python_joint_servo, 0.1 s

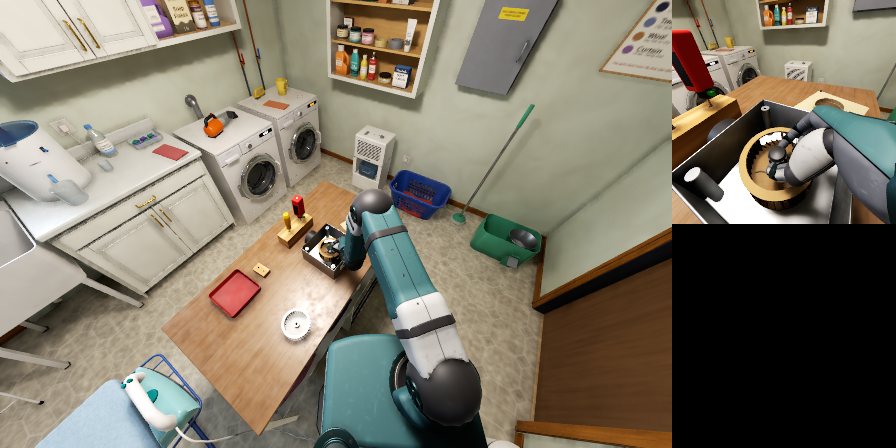R joints -20 69 105 -45 60, 588 236 74, 21 64 -74, 91 -40 -8, 15, tips 15 25 124, 16 68 125, 6 44 74. Torso joints 869. Base. Camera 16 178 955, 63 4 -78, 6 -100 0
arm.servo_j([-0.356, 1.208, 1.841, -0.781, 1.052])
arm.gripper.move(0.015)
arm.move_thumb(0.015, 0.025, 0.124)
arm.move_index(0.016, 0.068, 0.125)
arm.move_middle(0.006, 0.044, 0.074)
torso.move(0.869)
base.move(0.000, 0.000, 0.000)

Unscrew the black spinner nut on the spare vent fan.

arm.servo_j([-0.358, 1.177, 1.823, -0.668, 0.937])
arm.gripper.move(0.000)
arm.move_thumb(0.017, 0.044, 0.119)
arm.move_index(0.018, 0.049, 0.119)
arm.move_middle(0.006, 0.044, 0.071)
